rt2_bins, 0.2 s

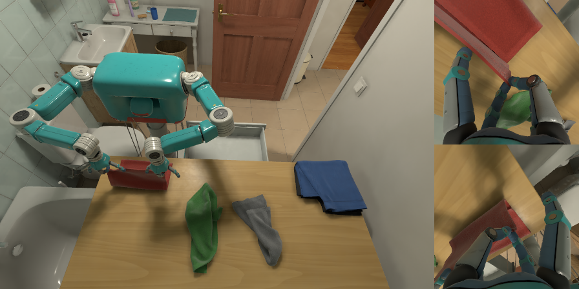R 439 -116 974, 1 -1 -100, -100 -9 -1, 0, tips 0 2 121, 75 0 122, 0 11 122, -75 0 122. L 443 146 976, 2 0 -100, -100 10 -2, 0, tips 0 13 121, 75 0 122, 0 1 123, -75 0 122. Base. Camera 883 376 1881, -57 2 -82, -3 100 4

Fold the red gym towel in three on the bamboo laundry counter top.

0 116 128 123 129 125 145 254 128 128 128 128 128 128 128 128 128 128 128 128 116 128 123 128 124 111 255 128 128 128 128 128 128 128 128 128 128 128 128 128 128 128
